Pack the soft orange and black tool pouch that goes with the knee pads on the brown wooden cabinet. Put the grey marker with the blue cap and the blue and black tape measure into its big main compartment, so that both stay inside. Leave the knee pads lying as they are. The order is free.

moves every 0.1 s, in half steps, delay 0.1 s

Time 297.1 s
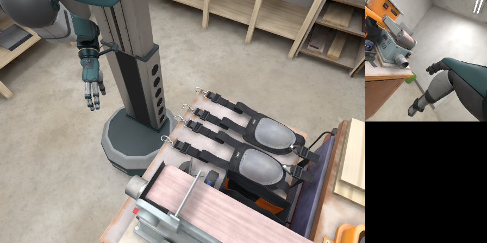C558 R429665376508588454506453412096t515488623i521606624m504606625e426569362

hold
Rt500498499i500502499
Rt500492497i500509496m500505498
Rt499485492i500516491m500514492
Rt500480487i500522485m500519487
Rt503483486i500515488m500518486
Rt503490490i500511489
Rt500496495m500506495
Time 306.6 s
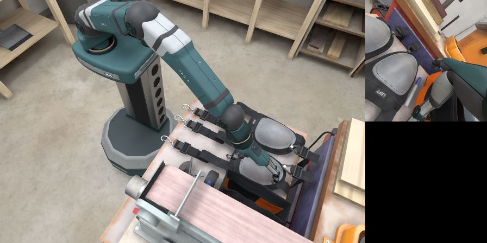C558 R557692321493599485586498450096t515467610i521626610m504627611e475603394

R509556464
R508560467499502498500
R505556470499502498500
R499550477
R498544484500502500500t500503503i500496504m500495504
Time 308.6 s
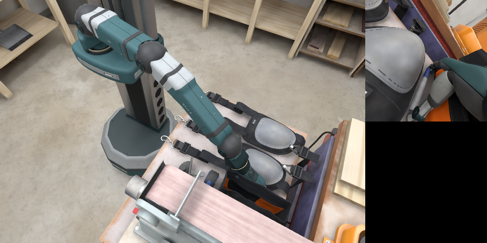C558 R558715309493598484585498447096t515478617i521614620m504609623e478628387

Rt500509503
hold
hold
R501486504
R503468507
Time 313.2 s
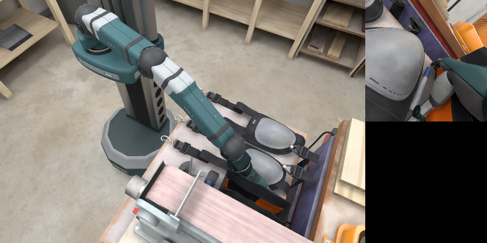C558 R560716308493599487583498444096t515467610i521626610m504626611e478634386

R501500504t500503502i500497501m500499500
R501500504502502499500t500501501i500495504m500496504
Rt500507505i500488509m500489509
Rt500510507m500489509
Rt500510506i500488508m500488508
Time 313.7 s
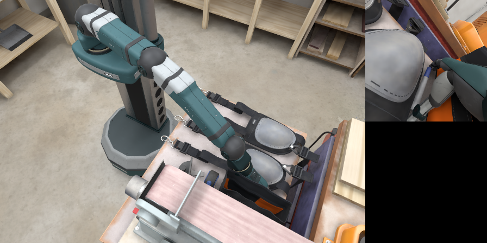C558 R561716309494599488582499443096t515472614i521618617m504620617e478634387

Rt500502502i500498501m500499500
Rt500501500i500496501m500499499
Rt500504501i500493502m501497500
Rt500507502i500492504m501496502
Rt500507502i500492503m500495502
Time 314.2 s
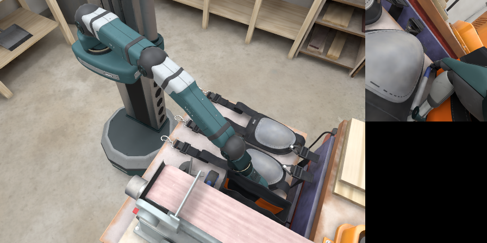C558 R561715309494599488582498443096t515476617i521614619m504615620e478634387

Rt500507503i499491504m500495502
Rt500508503i499489504m500495502
Rm500495502
R498504501t501508503
R498502501
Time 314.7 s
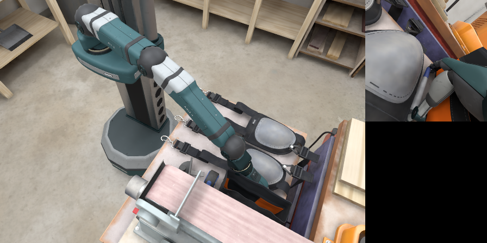C558 R561715309494599488582498443096t515479618i521614620m504613621e478634387

hold
R498500501
R498498501
R498494501
R498488501t499507502m501498500
R500480500
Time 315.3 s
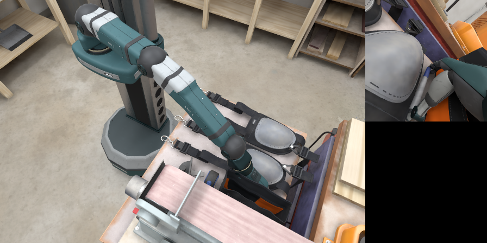C558 R561714309494599488582498443096t516480618i521614620m504610622e478633387

R501476502
R501484502
hold
hold
R501486504t499505502m500499501
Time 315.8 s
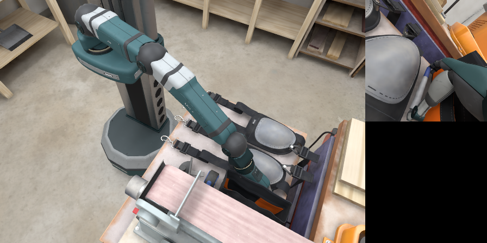C558 R561711309494599488582499443096t515481618i521615619m505609622e478630387

R503468507500498500500
R507446512
R508432514501498502500
R508422514501496502500
R507418512498496501500
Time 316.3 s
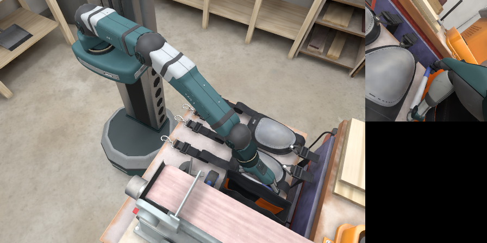C558 R562699312494599489583499445096t514480619i521615619m505608623e478622388

R506412510t500505501i500487505
R505410507498496501500
R500410500496496501500
R494414491496496501500
R482434471496500500500
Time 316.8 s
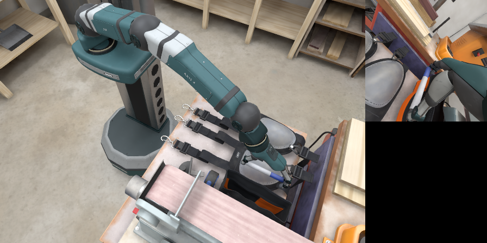C558 R563677313494599486585498448096t515480618i522615619m505608623e476610391

R469458450494502500500
R462486438496504501500
R464502437496506501500
R472510451
R480506467497502499500
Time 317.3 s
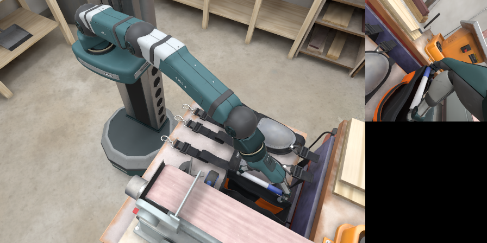C558 R556670299492598482584497445096t515480618i522615619m505608623e473612387

R489502483497502499500t501504501i498486505
R493500492
hold
hold
R500514500
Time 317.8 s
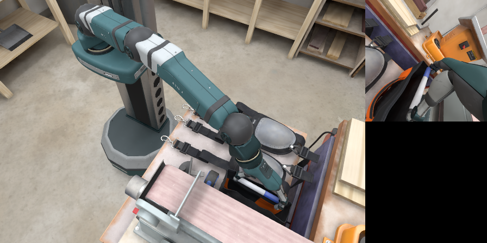C558 R554671296492598481583496444096t516480618i521614620m505608623e472615385

R500532500501500502500
R499548498
R497554497
R495554498t499504502i500487505
R493552499501502502500t499509504m500498501
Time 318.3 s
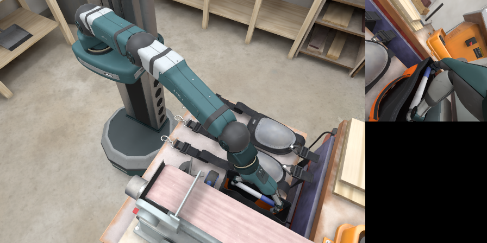C558 R553681296492598482583497444096t516480618i521614620m505608623e473619384

R491552499503502501500
R490550497
R490550497501500502500t500511503i499486505m500498500
R490548497501500502500
R492550497503502501500
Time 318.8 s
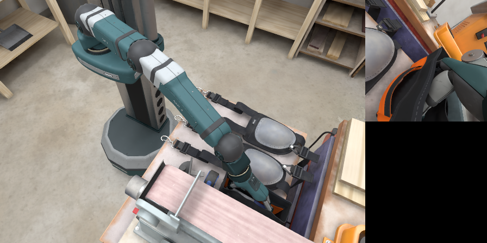C558 R551694295490598483583499444096t515481619i522615620m505606624e473624383

R490548497t500512504i499482507m500497502
R491544499
R493534499501500502500t500510503i499485506m500499501
R497520499t500506502i499488505m499504498
Rt501499499i499497501m499512495
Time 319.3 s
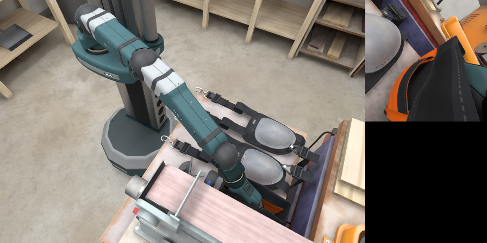C558 R549705295489598485582500443096t515481619i522617619m505603625e473631382

Rt500494496i499502497m500515492
R498498501t504492496i499504496m500512494
Rt499494496i500502496
Rt498497498i500501498
Rt498500499
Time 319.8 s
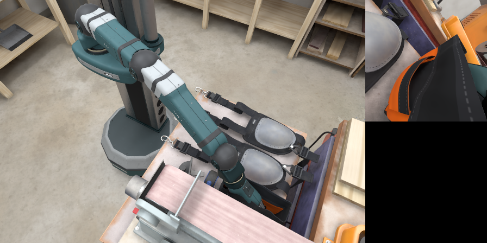C558 R549705295489598485582500443096t517473615i521619615m504619617e473632382

Rt499501500i500500501
Rt500503501i500501499m500499500
Rt500506503i500498501m500497501
Rt500506503
Rt500498500i500500501m500501500
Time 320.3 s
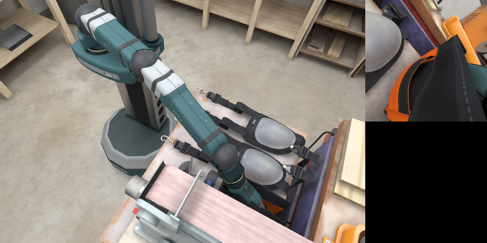C558 R549705295489598485582500443096t515477616i521619615m504618618e473632382

R501498502t500496498
R503482501499500498500
R507462501m500501499
R510440503497498499500
R513426506497498499500
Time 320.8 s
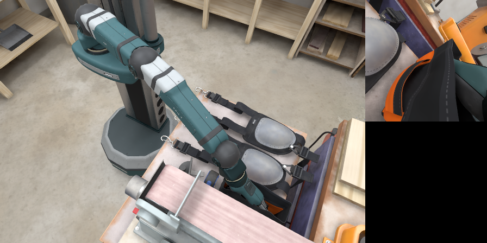C558 R550700295489598484582499443096t515475615i521619616m504619617e473630382

R513414506497498497500
R513410506
R510408504497498499500
R505408507497498497500t500502501i500495503m500496503
R487428520495498498500t500512507i500487508m500488508
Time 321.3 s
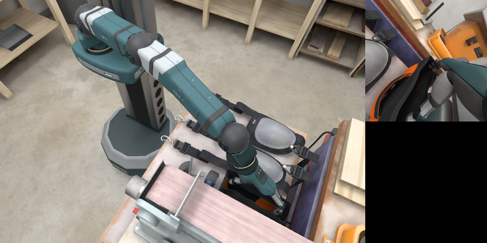C558 R553678296492598481583496445096t515475615i521619616m504620617e473619384

R468454539495496498500
R454472551494494500500i500487506m500488505
R439488563492494501500t500504502i500487503m500487502
R424502573490492502500t500508503i500490502m500488501
R414510582490492502500t500509502i500487500m500487500
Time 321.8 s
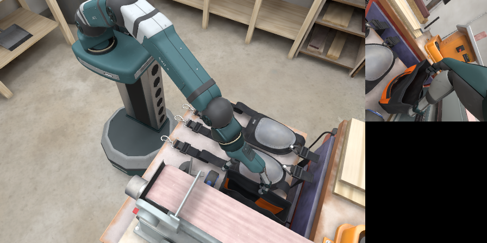C558 R543669307494596474585491449096t515487622i521599625m504601625e465591393

R418516580488492503500t500509502i500488500m500488500
R432538568486488501500t500506501i500489500m500488500
R452562552482486503500t500512500i500488500m500488500
R477580529480486504500i500495500m500494500
R497584510482486503500t500510500i500495500m500495500
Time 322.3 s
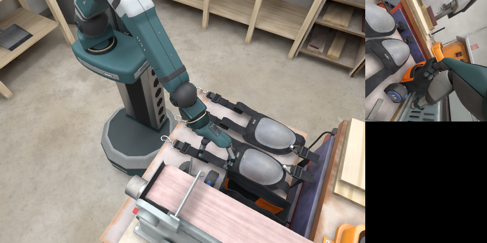C558 R526678324496591459590485459065t515502625i521582625m504582625e455574404

R506570500486490501500t500510500i500497500m500496500
R504550499487492501500t500501500i500498500m500499500
R502526499t500504500i500495500m500498500
R500510500t500503500i500499500
hold
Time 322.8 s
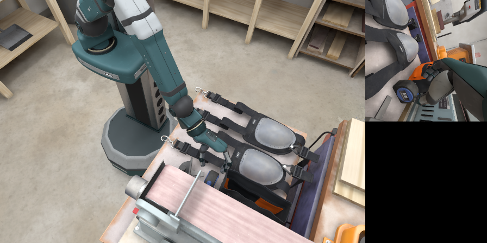C558 R527691324499586449593482468052t515511625i521577625m504579625e461581399

Rt500504500
R500502500i500498500m500499500
R499512496i500499500
R499524492i500501500m500501500
R498532490500502500500m500501500
R497538488
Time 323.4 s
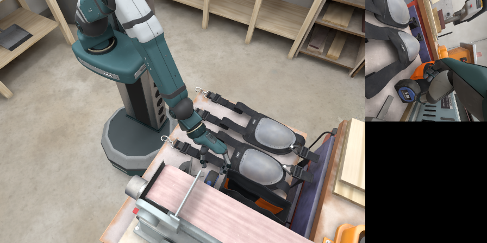C558 R527693323498586449593483467047t515515625i521576625m504577625e462583398

R499538487
R499540487500502500500
R498536490
R499528492
R498516494
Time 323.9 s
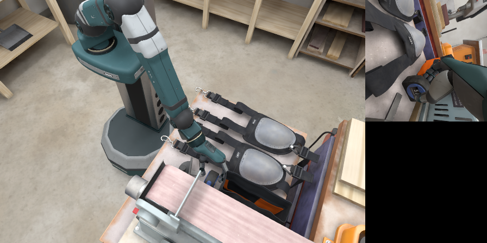C558 R526703320498586450592482466048t515515625i521578625m504578625e464590393

hold
hold
R500500500t500506500i500495500m500495500
hold
Ri500495500m500495500
